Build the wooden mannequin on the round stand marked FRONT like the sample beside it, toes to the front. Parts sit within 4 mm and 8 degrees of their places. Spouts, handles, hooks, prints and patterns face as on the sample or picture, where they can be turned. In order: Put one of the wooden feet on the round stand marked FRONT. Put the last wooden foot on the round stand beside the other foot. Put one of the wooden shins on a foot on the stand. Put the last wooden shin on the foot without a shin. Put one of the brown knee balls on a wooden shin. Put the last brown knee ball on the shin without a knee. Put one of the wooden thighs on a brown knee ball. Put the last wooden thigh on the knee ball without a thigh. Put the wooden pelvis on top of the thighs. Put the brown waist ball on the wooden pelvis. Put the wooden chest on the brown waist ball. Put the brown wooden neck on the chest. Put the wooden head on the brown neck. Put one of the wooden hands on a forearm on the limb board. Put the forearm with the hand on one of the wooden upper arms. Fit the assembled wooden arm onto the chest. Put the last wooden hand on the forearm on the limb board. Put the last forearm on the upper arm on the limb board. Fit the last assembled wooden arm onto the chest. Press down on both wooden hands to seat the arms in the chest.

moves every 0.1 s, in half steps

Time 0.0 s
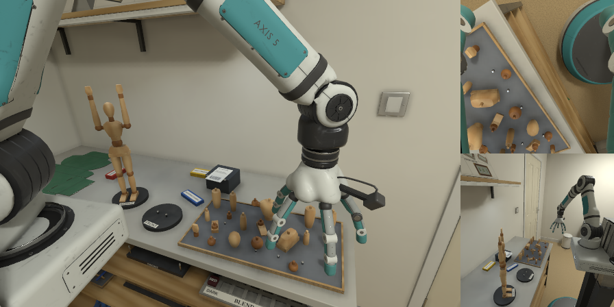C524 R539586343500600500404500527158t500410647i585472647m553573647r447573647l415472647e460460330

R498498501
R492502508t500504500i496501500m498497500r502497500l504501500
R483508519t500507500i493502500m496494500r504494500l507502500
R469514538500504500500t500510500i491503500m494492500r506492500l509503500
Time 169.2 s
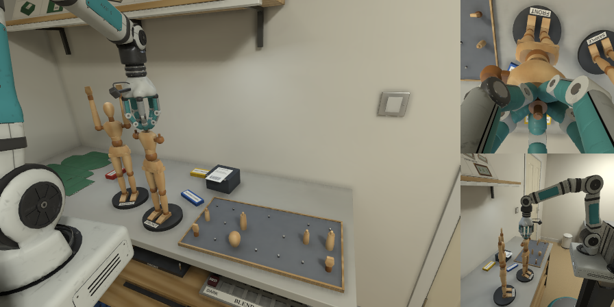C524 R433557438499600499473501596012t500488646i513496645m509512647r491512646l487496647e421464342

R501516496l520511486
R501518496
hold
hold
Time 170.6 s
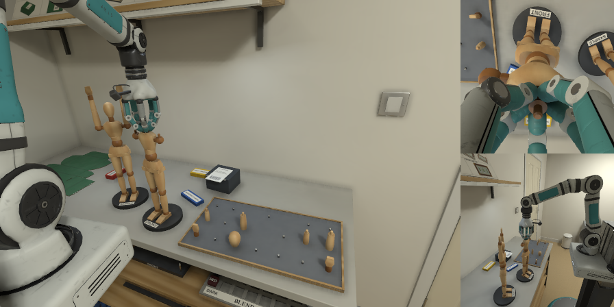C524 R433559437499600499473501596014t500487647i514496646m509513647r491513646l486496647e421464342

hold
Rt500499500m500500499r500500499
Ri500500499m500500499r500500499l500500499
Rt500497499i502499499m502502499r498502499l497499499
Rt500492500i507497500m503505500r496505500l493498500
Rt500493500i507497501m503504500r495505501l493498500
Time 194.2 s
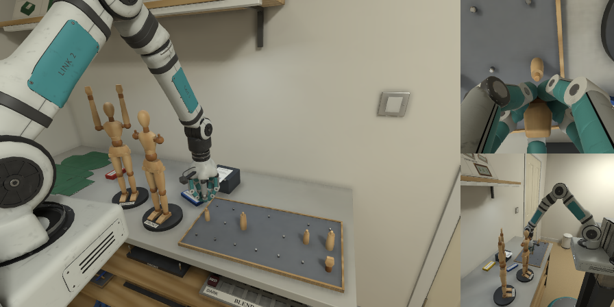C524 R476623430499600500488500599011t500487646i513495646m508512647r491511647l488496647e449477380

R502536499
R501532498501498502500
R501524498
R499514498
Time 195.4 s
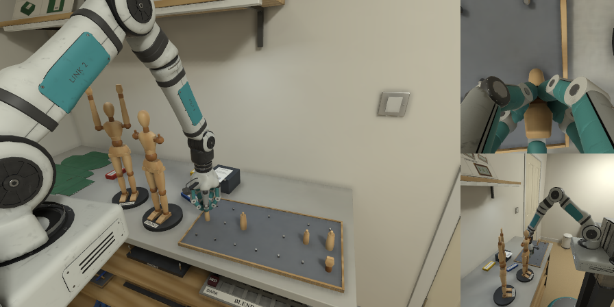C524 R476633431498600500486499599011t500487646i513496646m508512647r491511647l487496647e452483384

R499508498t499516490i483508489m487483487r516483485l516504490
R499514496t499516490i482508488m486482486r517482484l517504489
R499518496t499516490
R499518496t499516490
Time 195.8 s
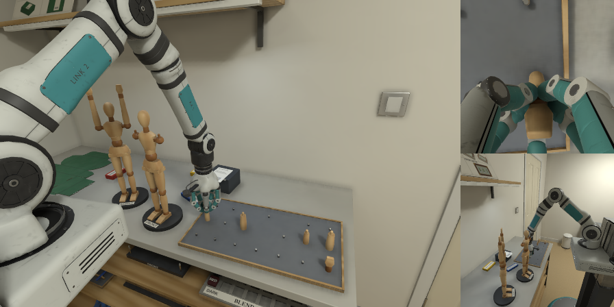C524 R476635430498600500486499599011t500488646i513496646m508512646r492511647l488496646e452484385

hold
hold
R499504498
R499496498
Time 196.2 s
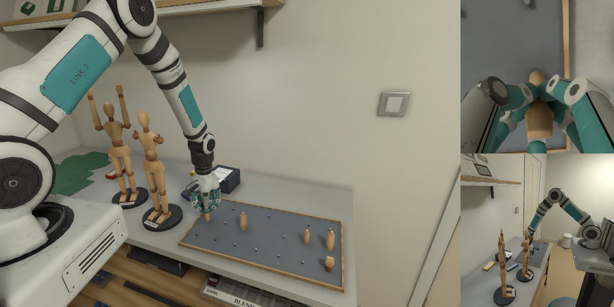C524 R476635430498600501486499599011t500488646i513496646m508512647r492511647l488496646e452484385

R499496498
R499496498
hold
Rt499516490i482509488m486482485l516503491
Rt499514492i484508490m488484488r515485487l514503493
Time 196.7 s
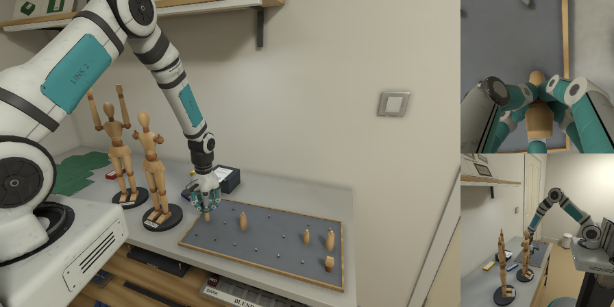C524 R476634430498600500486499599011t500488646i513496646m508512647r492511647l488496646e452484385

Rt500506497i493503496m495493496r506493495l506501497
Rt500499500i500499500m500500501r501500500l500500499
Rm500501500r500501500l500500499
Ri501500499m500501499l500500499
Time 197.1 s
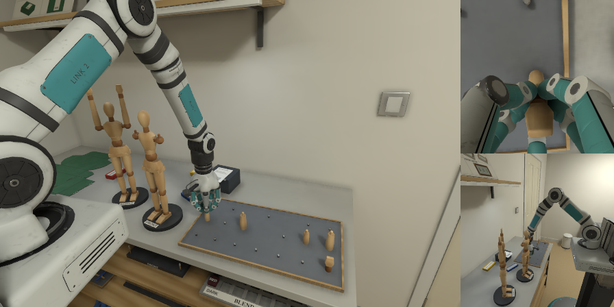C524 R476634431498600500486499599014t500486647i514495647m509513648r491512648l486496647e452484385

Rt500500499i501500499m500501499r500500499l500500499
Rt500498499i502500499m501502499r499501499l498499499
Rt500493500i506499500m504504500r496505499l494498500
Rt500489500i508498500m505506499r494508499l491497500
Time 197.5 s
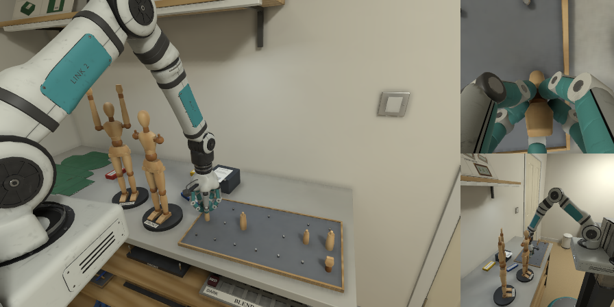C524 R476634431498600500486499599018t500484646i516495646m510515647r490514646l485495646e452484385

Rt500492501m504505500r496506500
hold
Rl498499501
hold
hold
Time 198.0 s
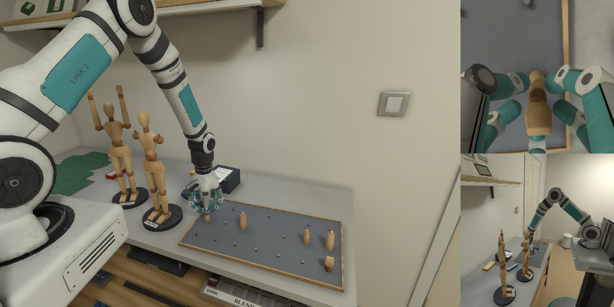C524 R476634431498600500486499599032t500475647i523493646m514519646r486520646l477493646e452484385

R499508498500506500500
R499520498499514498500
R499526498499516498500
R499524498499516498500
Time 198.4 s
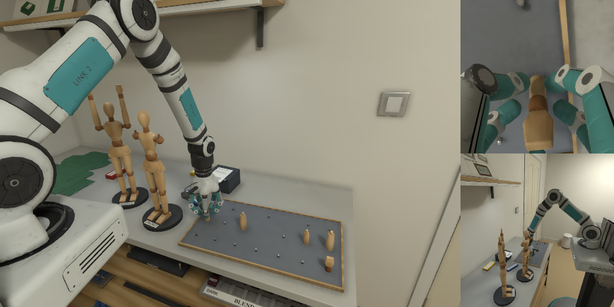C524 R476638431499600500494500600032t500475647i523493646m514520646r486520646l477493647e453486386

R499524498499516498500
R499522498501514498500
R499512498501508498500
hold
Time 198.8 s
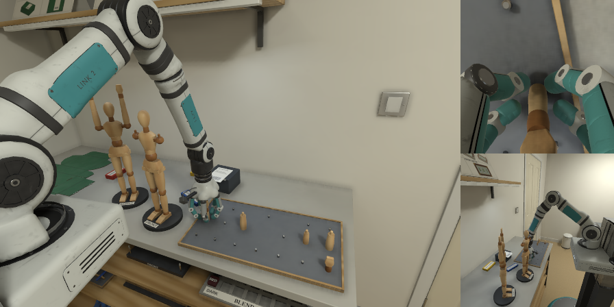C524 R476642430500600500503500600032t500475647i523493646m514520646r486520646l477493647e453489389

hold
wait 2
Rt500504500i497501500m498497500r502498500l504501500
Rt500506500i496501500m497496500r503496500l505502500
Rl505502500
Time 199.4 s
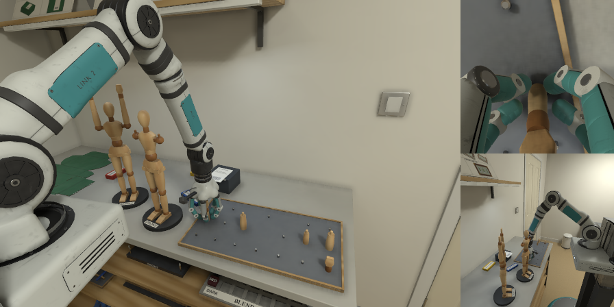C524 R476642431500600500504500600028t500478647i522493646m513518647r487518647l479493647e453489389

Rt500506500i496501500m497496500r503496500l505502500
Rt500506500i496501500m497496500r503496500l505502500
Rt500506500i496501500m497496500r503496500l506501500
Rt500506499i496501500m497496500r503496500l506502499
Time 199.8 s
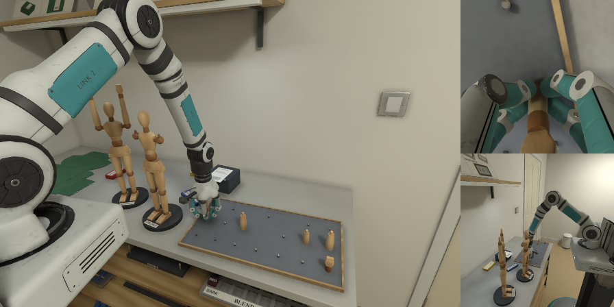C524 R476642431500600500504500600018t500484647i518494646m510514647r490514647l484495647e453489389

Rt500501499i496502500m500499500r503496500l506502500
Ri496502500r500499500l501500499
Rt500503498i499500499m498497498r501498498l503501498
Rt500509496i493502496m493491495r505492495l510503494
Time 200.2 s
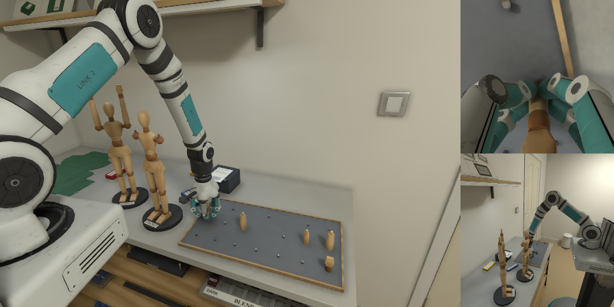C524 R476642431500600500504500600016t500485647i515495647m510514647r491513647l486495648e453489388

Rt500513494i487504492m490486491r509487491l516505491
R501492498t500511495m491487492
R503480497i488504493r508489493
R516464491l514504492
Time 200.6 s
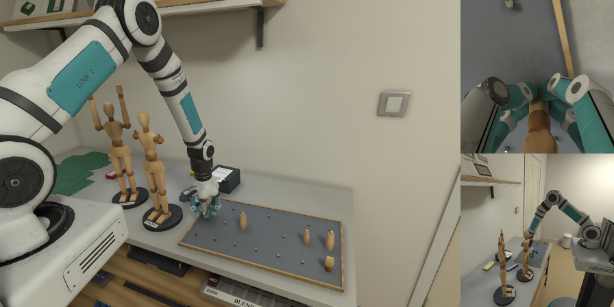C524 R477640430500600500503500600013t500487647i514495646m509513647r492512647l487496647e453488388

R537452483m491488492
R559446475
R572444469
R578446468498502501500
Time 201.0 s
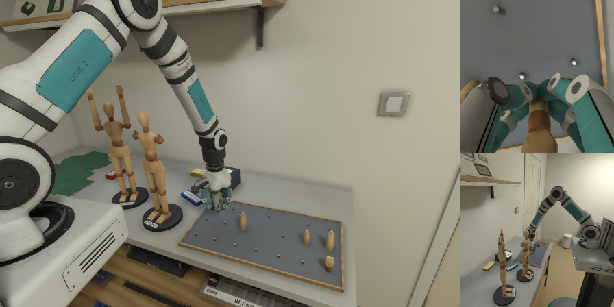C524 R489628425500600500504500600013t500487647i514495646m509513647r492512647l487496647e456481380

R580448467
R576452468r507488492
R566458469
R552466477
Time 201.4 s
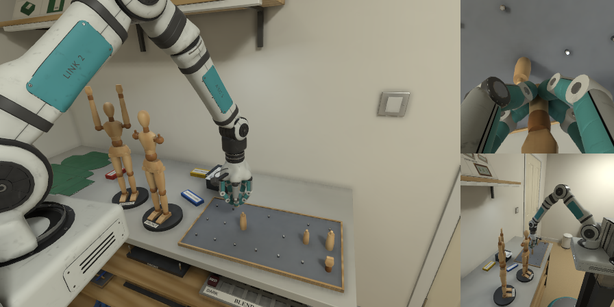C524 R503620420500600500504500600013t500487647i514495646m509513647r492512647l487496647e461478372

R535476484r507488493
R520486490
hold
hold
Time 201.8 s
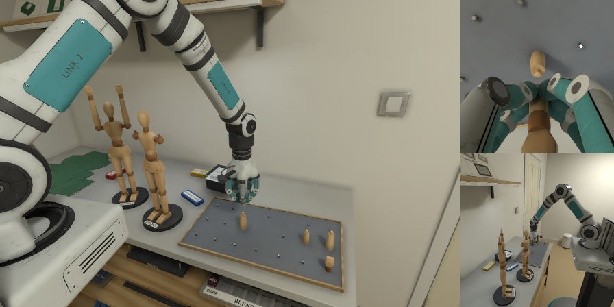C524 R509617418500600500504500600013t500487647i514495646m509513647r492512647l487496647e463477370

hold
hold
hold
R496498499
hold
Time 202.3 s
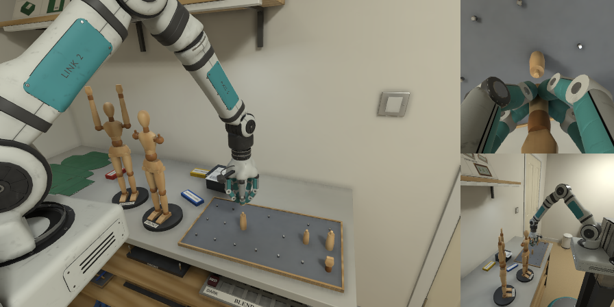C524 R508617418500600500504500600013t500487647i514495646m509513647r492512647l487496647e462477370

hold
hold
R501512498500502500500
R501526498500504500500
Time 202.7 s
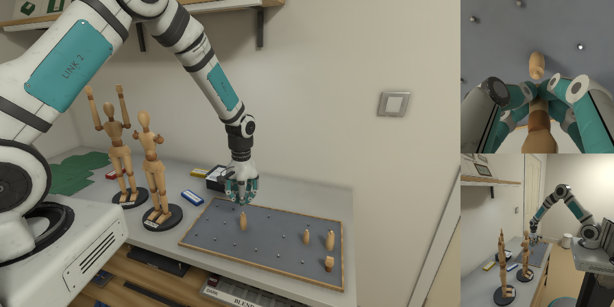C524 R508618418500600500505500600013t500487647i514495646m509513647r492512647l487496647e463477370

R501534496500506500500
R499532496
R499524498
R499514498
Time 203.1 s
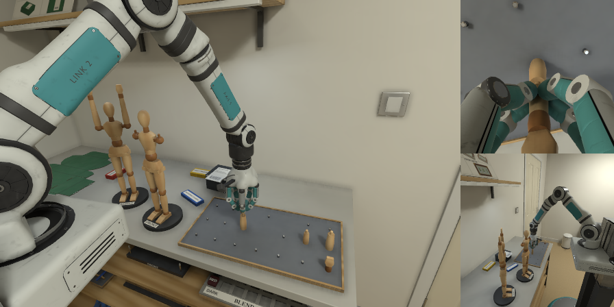C524 R509625418500600499508501600013t500487647i514495646m509513647r492512647l487496647e465481373

R499508498
R498508499
R498506499
R499508498t500511494i487505492m490487491r507487492l515505491
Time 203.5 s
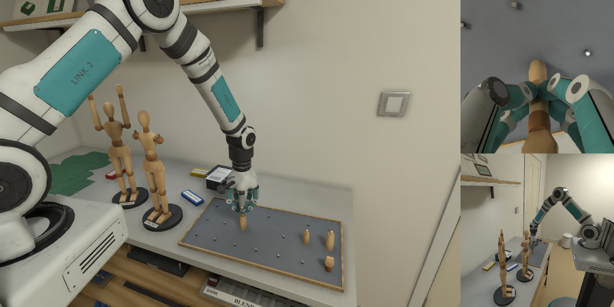C524 R508626418500600500507500600013t500487647i514495646m509513647r492512647l487496647e466482373

Rt500513493i486505491m489486490r509486491l516506490
Rt500514492i484506490m488484489r510485489l518506489
Rm488483488r510484489l519506488
Ri484506490
Rt500516490i481507487m486481485r512481486l522507485
R497508497t500521486i475509481m483476479r516476480l528509479
